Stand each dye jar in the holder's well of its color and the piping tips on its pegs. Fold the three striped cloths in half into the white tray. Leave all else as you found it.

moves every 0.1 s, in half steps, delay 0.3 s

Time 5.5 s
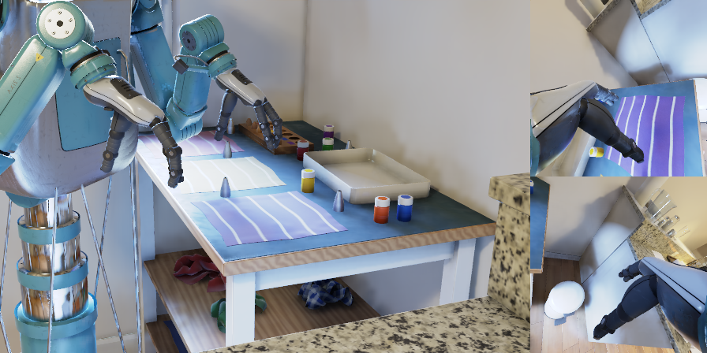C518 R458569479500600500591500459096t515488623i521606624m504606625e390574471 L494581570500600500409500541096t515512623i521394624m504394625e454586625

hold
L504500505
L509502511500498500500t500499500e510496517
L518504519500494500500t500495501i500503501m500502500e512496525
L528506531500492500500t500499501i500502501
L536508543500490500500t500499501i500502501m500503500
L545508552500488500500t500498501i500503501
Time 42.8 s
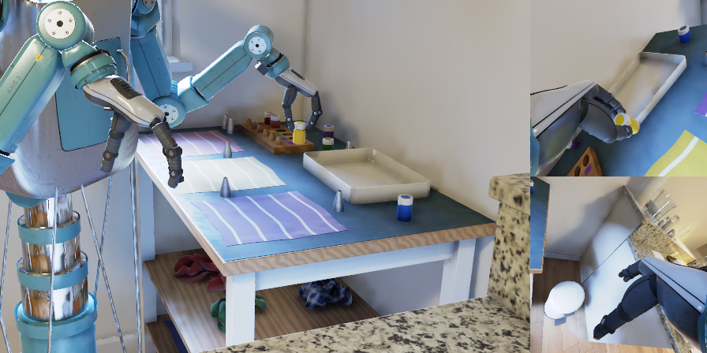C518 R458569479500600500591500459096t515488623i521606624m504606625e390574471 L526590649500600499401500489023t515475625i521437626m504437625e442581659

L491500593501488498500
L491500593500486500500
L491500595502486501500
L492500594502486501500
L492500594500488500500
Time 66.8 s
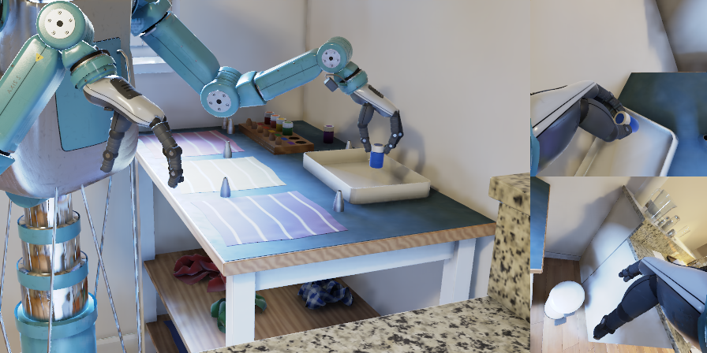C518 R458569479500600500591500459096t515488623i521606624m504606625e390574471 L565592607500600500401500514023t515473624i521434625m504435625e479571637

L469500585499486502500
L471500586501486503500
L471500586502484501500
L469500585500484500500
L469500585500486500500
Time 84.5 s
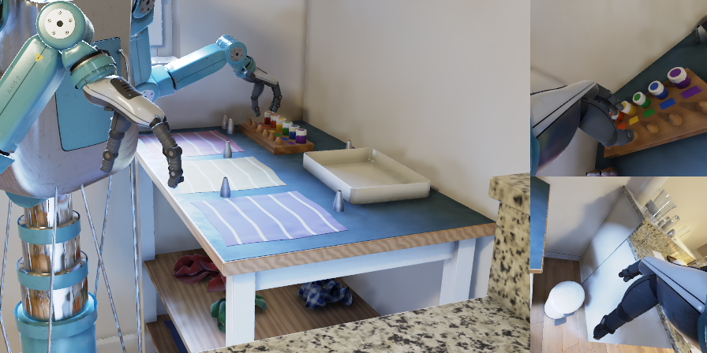C518 R458569479500600500591500459096t515488623i521606624m504606625e390574471 L503599728502599517422512438042t515482624i522425625m504425625e421573672

L447506558504494505500
L453506555502496504500
L460508553
L467508550502498501500t500499500
L472510549
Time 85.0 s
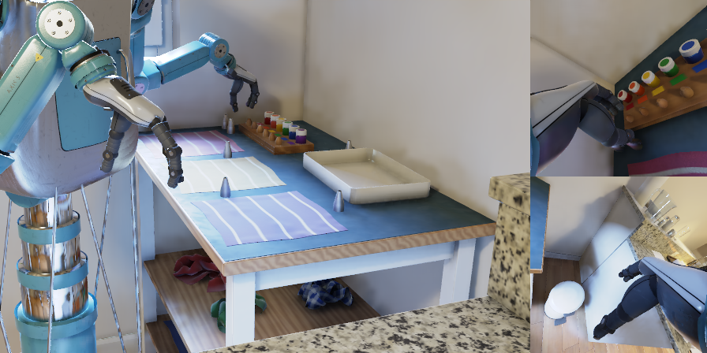C518 R458569479500600500591500459096t515488623i521606624m504606625e390574471 L487600744497598519426511434042t515482624i522425625m504425625e415569676

L473510547
L474512545t500501500
L480520537t500497500i499503500m500501500
L486530524t500499500i499500500
L494536513t500497500i500502500
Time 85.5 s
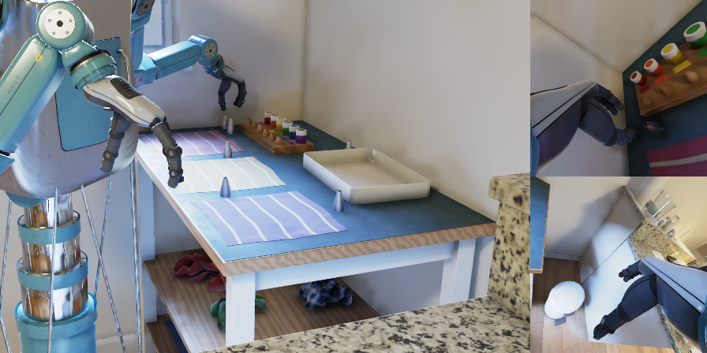C518 R458569479500600500591500459096t515488623i521606624m504606625e390574471 L479603757496598520427510433042t515482624i522425625m504425625e414565680

L498540503t500501500i500499500m500499500
L500540500m500500501
L500536500t500501500
L500528500m500501500
L500522500
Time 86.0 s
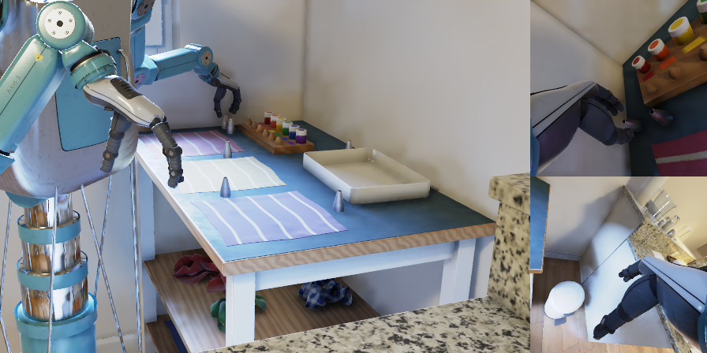C518 R458569479500600500591500459096t515488623i521606624m504606625e390574471 L476611761496598520427510433040t515480624i521426625m504425625e416566680

L500518500
L500514500
hold
hold
hold
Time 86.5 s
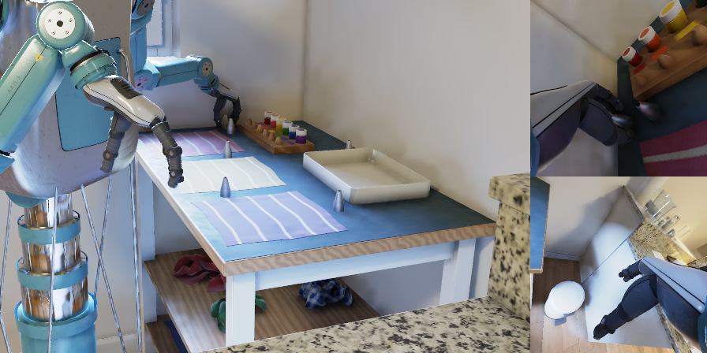C518 R458569479500600500591500459096t515488623i521606624m504606625e390574471 L476618762496598520427510433040t515481624i521426625m504426625e418567679

hold
Lt500500501
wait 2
L500502500
hold
Lt500494500i500505500m500505500
hold
Lt500493500i500505500m500505500
Lt500494499i500505500m500505500
Lt500493499i500505500m500505500
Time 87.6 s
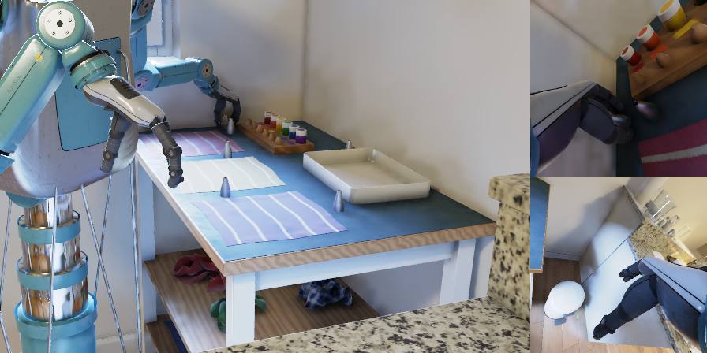C518 R458569479500600500591500459096t515488623i521606624m504606625e390574471 L476618761496598520427510433036t515479625i521428625m504428625e418567679

Lt500494500i500505500m500505500
Lt500496500i500505500m500505500
Lt500501500i500505500m500501500
Lt500498500i500501500
Lt501493498i500502499m500502499
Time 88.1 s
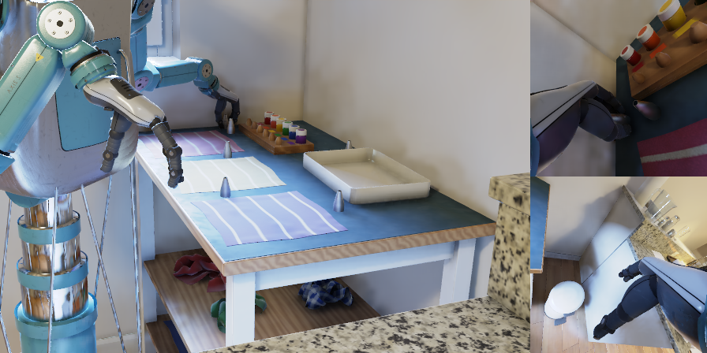C518 R458569479500600500591500459096t515488623i521606624m504606625e390574471 L476618761496598520427510433020t515471625i521436626m504435625e418567679

Lt501489497i500504498m500503499
Lt501488497i500507498m500504499
Lt501493499i500505499
hold
Lt500493498
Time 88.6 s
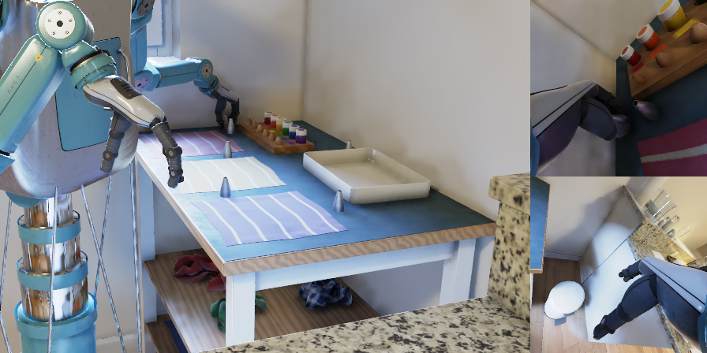C518 R458569479500600500591500459096t515488623i521606624m504606625e390574471 L476618761496598520427510433018t515469624i521437625m504436626e418567679

hold
hold
hold
L500494500
L500484500
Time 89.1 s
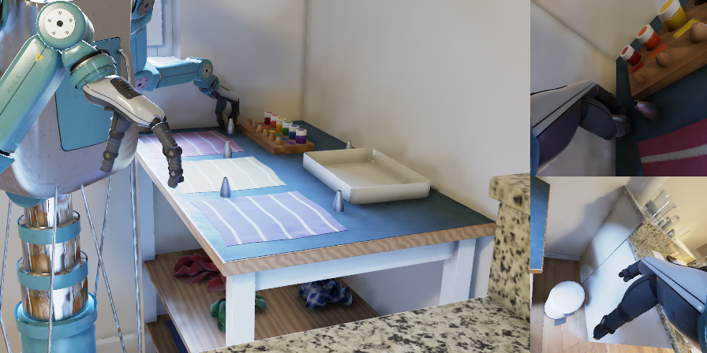C518 R458569479500600500591500459096t515488623i521606624m504606625e390574471 L476618761496598520427510433017t515469624i521438625m504436626e418567679

L500470500
L500458500
L501450498
L507448497500502500500
L526456486500508500500
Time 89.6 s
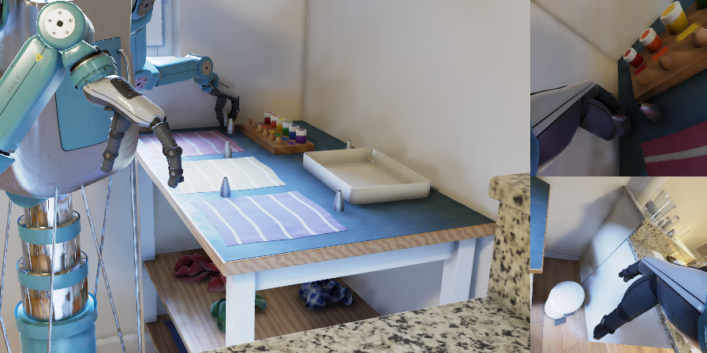C518 R458569479500600500591500459096t515488623i521606624m504606625e390574471 L476614761496598520427510433017t515469624i521438625m504436626e416566680

L549470473500514500500
L563486463500516500500
L566496460498518499500
L557504466498516499500
L543510476500512500500
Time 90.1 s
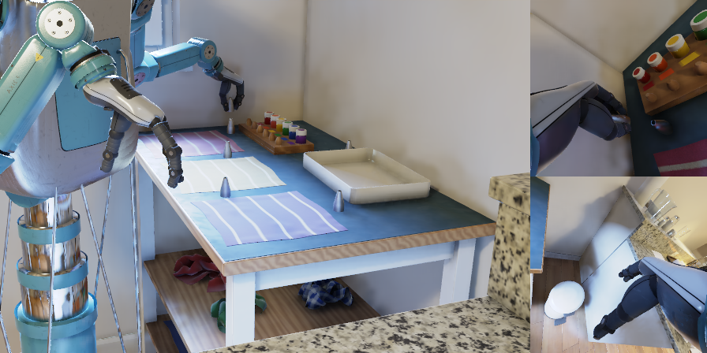C518 R458569479500600500591500459096t515488623i521606624m504606625e390574471 L483603757497598520422511438017t515469624i521438625m504436626e417564681

L523516487500506500500
L511516495
hold
L500504500500502500500
hold
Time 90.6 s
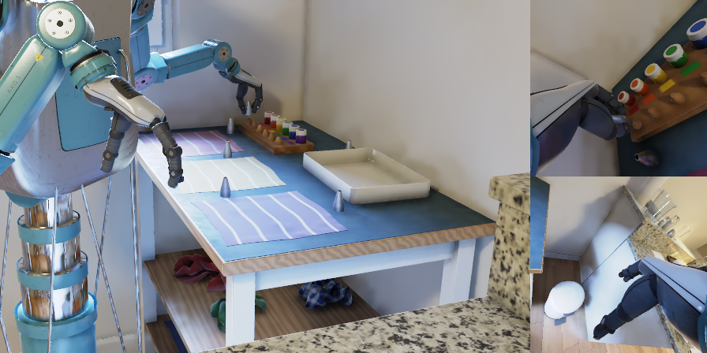C518 R458569479500600500591500459096t515488623i521606624m504606625e390574471 L494605751499598520416511446017t515469624i521438625m504436626e421565681

hold
hold
L498502499
L498508499
L498512499
L499512497
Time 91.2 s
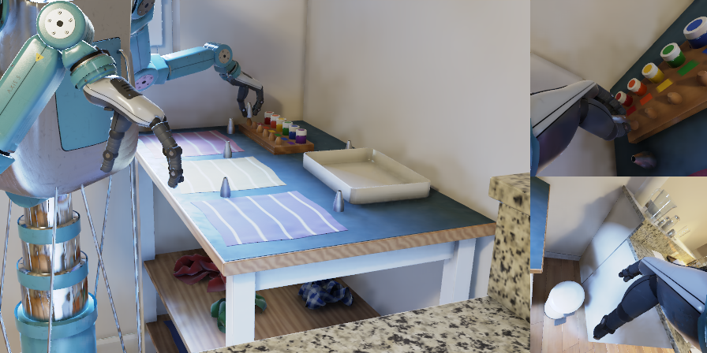C518 R458569479500600500591500459096t515488623i521606624m504606625e390574471 L495607751500598520416510447017t515469624i521438625m504436626e421565681

L499512497
L500514500
L500514500
L500512500
L500512500
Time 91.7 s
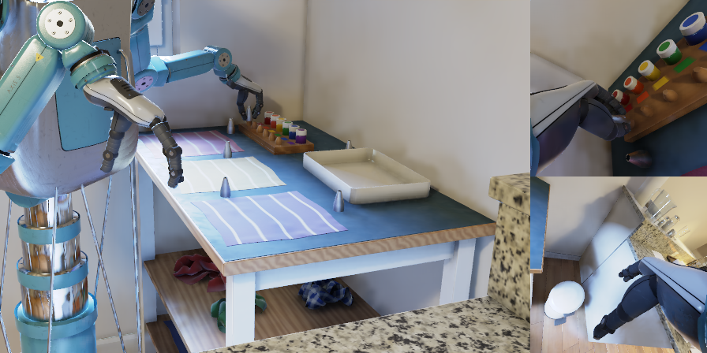C518 R458569479500600500591500459096t515488623i521606624m504606625e390574471 L494610750499598520416510447017t515469624i521438625m504436626e421566680

L500510500
hold
L500502500
hold
hold
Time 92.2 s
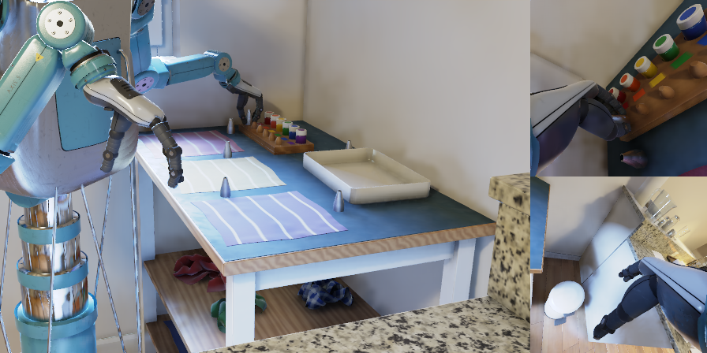C518 R458569479500600500591500459096t515488623i521606624m504606625e390574471 L494612750499598520416510447017t515469624i521438625m504436626e422567680

hold
Lt500497499i500502499m500502499
Lt500501500i500501500m500501500
Li500499500m500499500
Lt500501500i500498500m500498500
Lt500501500i500497500m500497500
Lt500503500i500497500m500497500
Lt500507500i500492500m500493500
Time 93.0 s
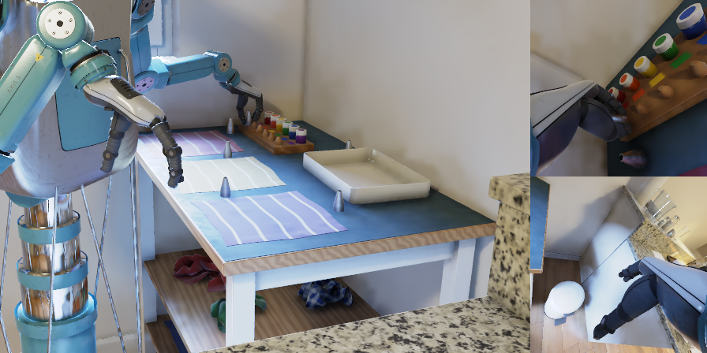C518 R458569479500600500591500459096t515488623i521606624m504606625e390574471 L494612750499598520416510447020t515471625i521437626m504436626e422567680

hold
Lm500496500
hold
hold
hold
